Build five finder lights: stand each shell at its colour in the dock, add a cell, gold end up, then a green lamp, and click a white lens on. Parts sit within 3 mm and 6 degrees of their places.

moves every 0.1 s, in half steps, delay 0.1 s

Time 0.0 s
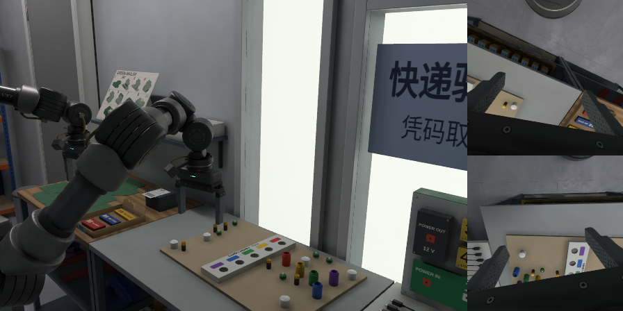C515 R477607489500600500417500556110e450541432 L383604547500600500417500556110e313527525

hold
R500496500 L500496500
R500488500e500488500 L500488500e500488500
R500476500e502476499 L498478501e500476500
R497466500e502464499 L497466500e500464503
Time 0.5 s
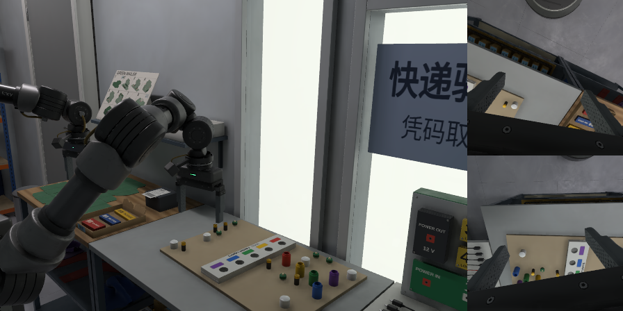C515 R478605489500600500417500556110e450540432 L383602547500600500417500556110e313526524

R497456500e500458500 L499456498e500458500
R500448500e495452504 L500448500e500454497
R500446500e494452505 L500446500e499454496
R500452500e497456503 L500452500e499458498
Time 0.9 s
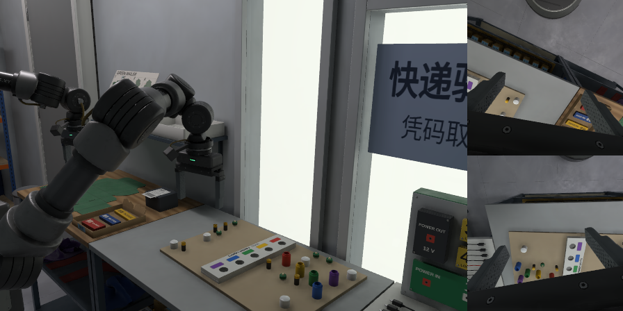C515 R477595489500600500417500556110e450531432 L383592547500600500417500556110e313518524

R500458500e500458500 L500458500e500458500
R500458500e500458500 L500458500e500458500
R500460500e502458499 L500460500e500458500
R500458500e502458499 L500460500e500458500
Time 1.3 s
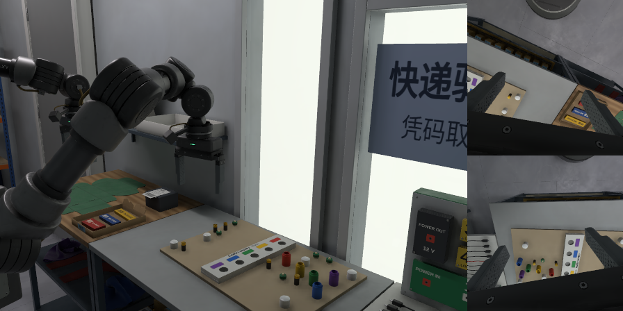C515 R477586489500600500417500556110e449522433 L383583547500600500417500556110e313508524

R500456500e500458500 L500458500e500456500
R500456500e500456500 L500456500e500458500
R497458500e500458500 L500456500e500458500
R497458500e500458500 L498458501e500458500
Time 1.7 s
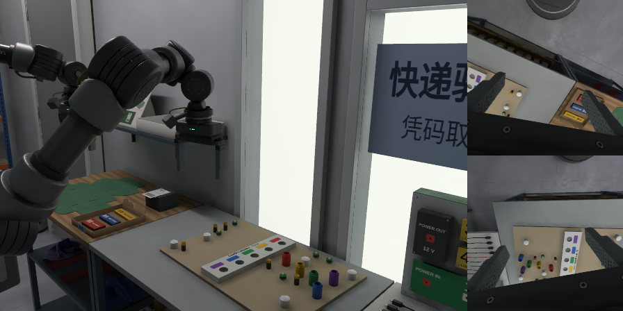C515 R477577489500600500417500556110e449513433 L383573547500600500417500556110e313499524

R500460500e500458500 L497460500e498458501
R500458500e500458500 L499458498e500458500
R500458500e500460500 L500460500e500458500
R500458500e502460499 L500460500e500458500
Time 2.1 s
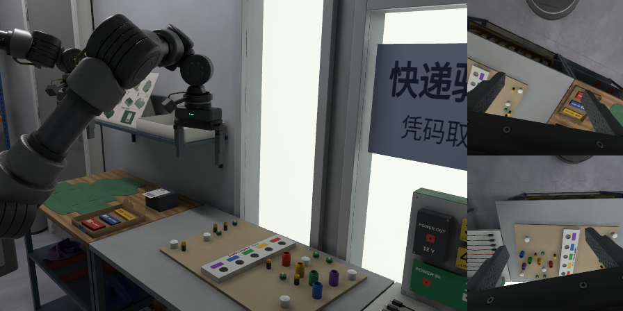C515 R477569489500600500417500556110e449504433 L383566547500600500417500556110e313490524

R500460500e502458499 L500458500e500458500
R500464500e503460497 L500462500e500460503
R500472500e507466496 L500472500e502462506
R500484500e507478496 L500484500e501476504
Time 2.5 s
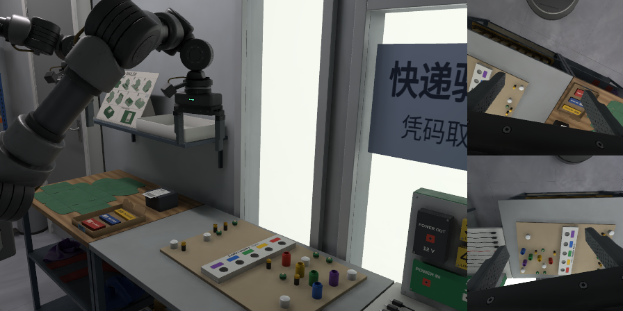C515 R477560489500600500417500556110e450495432 L383556547500600500417500556110e313481524

R500494500
hold
hold
hold
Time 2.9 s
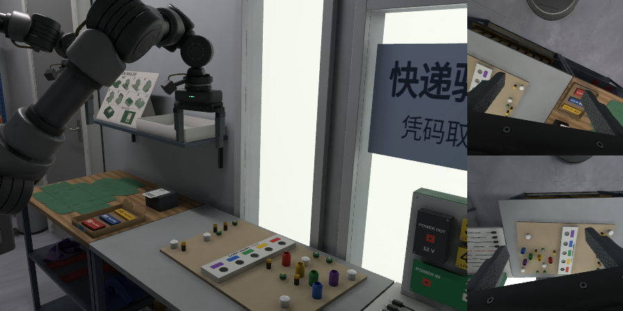C515 R478559489500600500417500556110e450492432 L383555547500600500417500556110e313478525

L497498500
B501500499
B503500493
B506500484
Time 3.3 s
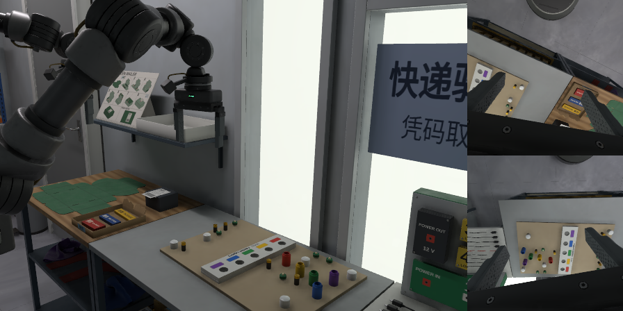C515 R478558488500600500417500556110e450492432 L383555547500600500417500556110e313478525

B510500475
L504500499 B513500466
R503502497 B517499457
L504500499 B520499450
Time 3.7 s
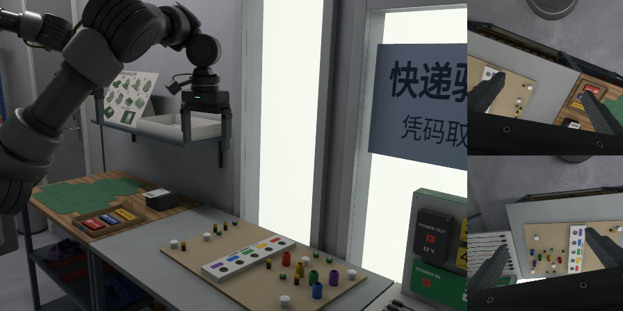C515 R483558479500600500423500563110e451492426 L394555545500600500423500563110e321478529

B523499444
B525499437
B528498431
R500500497 L502500499 B530498426
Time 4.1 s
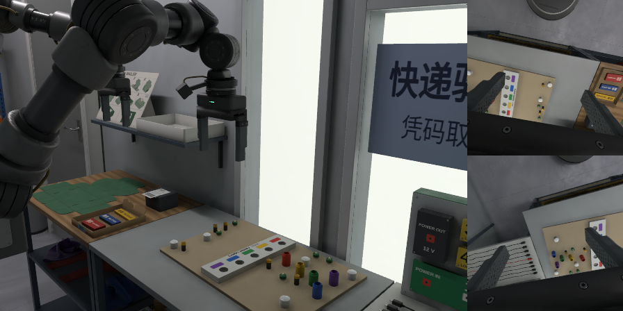C515 R493558458500600500435500576110e452492412 L417555539500600500435500576110e341478535

B530498425
B531498422
R499498498 B532497420
B532497421
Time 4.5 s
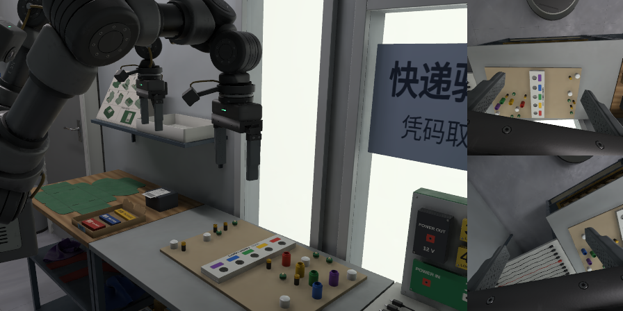C515 R499559428500600500455500589110e449492394 L445555525500600500455500589110e370478539

B532497423
B532498424
B530498426
B528498429
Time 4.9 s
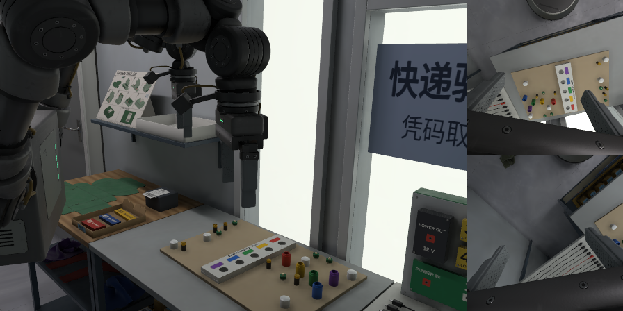C515 R499558397500600500478500597110e441492376 L469555504500600500478500597110e400478536

B527498433
B525498440
B522498446
B518499455
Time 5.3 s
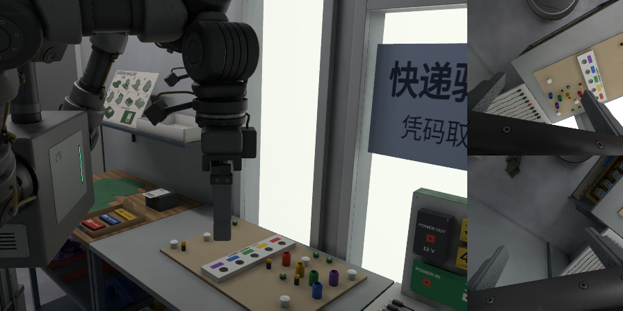C515 R492558372500600500498500600110e431492362 L485555483500600500498500600110e424478528

R500498503 B515499463
L497498505 B512499470
R498498504 B508499478
B505499488
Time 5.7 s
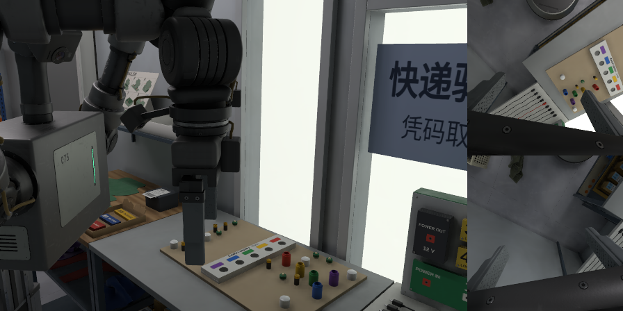C515 R487558360500600500508500600110e425492356 L491555471500600500508500600110e437478521

R500498503 L497500503
L498500504 B500499503
B499499509
B500499516
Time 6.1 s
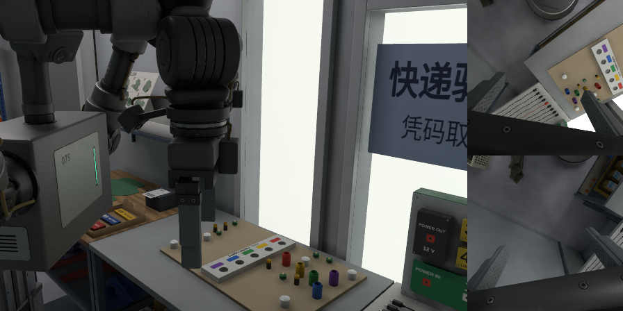C515 R487558359500600500509500600110e424492355 L492555470500600500509500600110e439478520

B500499522
R503500503 B500499528
B500499534
B500499538
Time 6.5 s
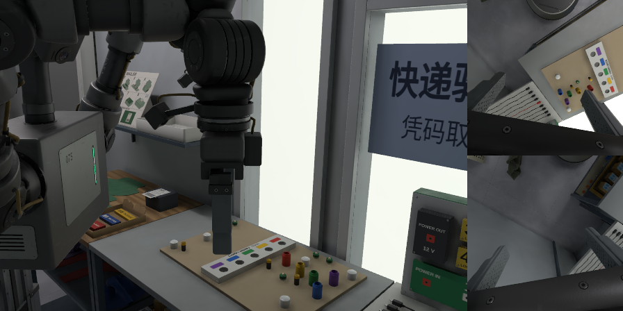C515 R496558368500600500502500600110e432492359 L492555479500600500502500600110e436478524

L498500504 B500499543
B500499548
B500499554
R501500502 B501499559
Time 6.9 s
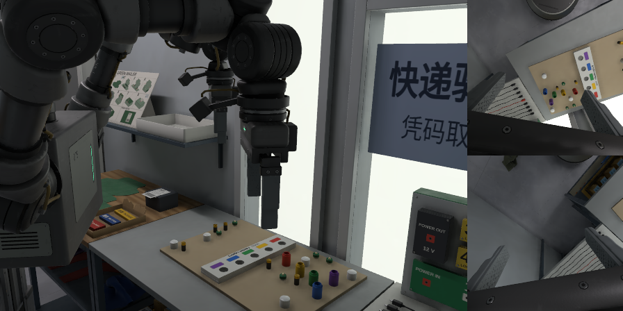C515 R507558383500600500490500599110e446492367 L490555492500600500490500599110e429478531

B501499562
B500499567
R500500503 L500498503 B500499570
L497498503 B501499572
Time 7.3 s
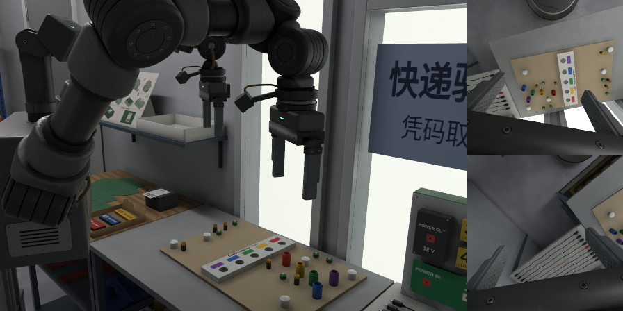C515 R524559413500600500468500595110e465492382 L484555516500600500468500595110e417478540

B501499575
B501499579
R498500501 B501499580
B501499581
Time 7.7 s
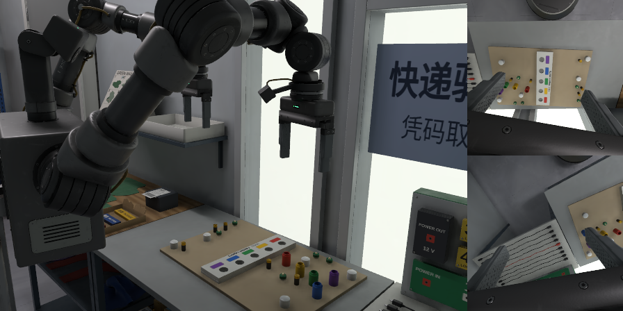C515 R534559449500600500447500585110e484492405 L471555540500600500447500585110e400478547

B501499584
B501499584
B501499584
B501499585
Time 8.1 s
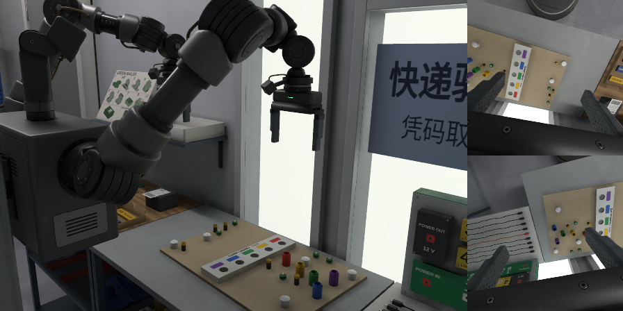C515 R535559489500600500427500569110e498492434 L450555561500600500427500569110e381478550

B501499584
B501499584
B501499581
B501499580
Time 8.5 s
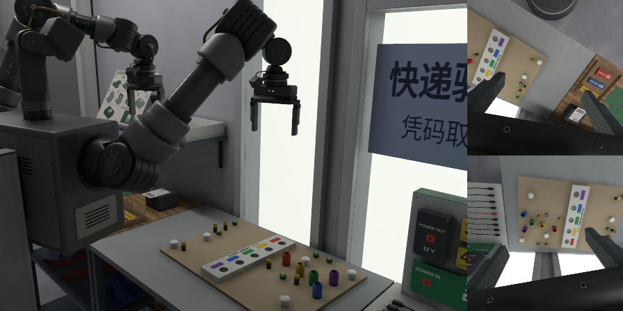C515 R525559529500600500412500548110e504492466 L425555577500600500412500548110e361478549

B501498577
B501498575
B501498572
B501498570
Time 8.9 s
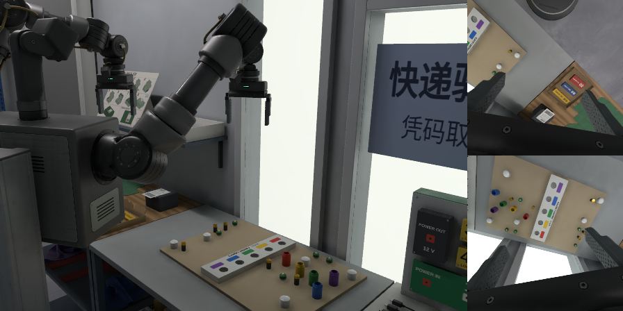C515 R508558562500600500403500526110e502492496 L399555585500600500403500526110e343478542

B501498566
B501498563
B501498558
B501498554
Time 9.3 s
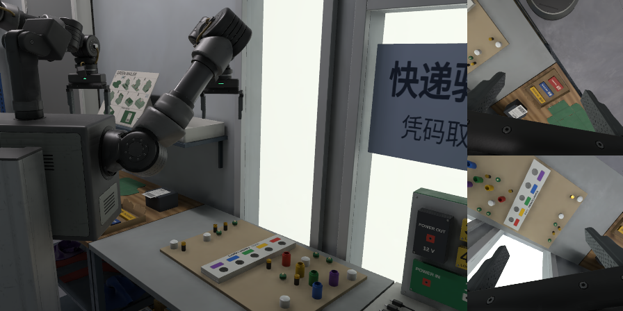C515 R487558587500600500400500506110e495492521 L376555588500600500400500506110e330478534

B501498549
B500498544
R502498499 B500498538
R503498497 B501498532
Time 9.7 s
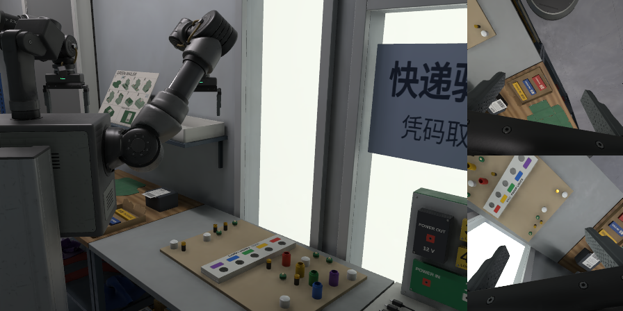C515 R469559602500600500400500491110e486492539 L360555586500600500400500491110e321478526

B501498527
L503500500 B501498523
B501498516
R502500499 L503500500 B501498511
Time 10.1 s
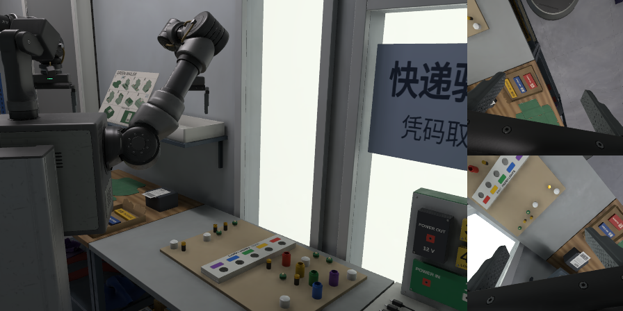C515 R460558608500600500401500483110e480492548 L351555584500600500401500483110e317478520

hold
hold
hold
hold
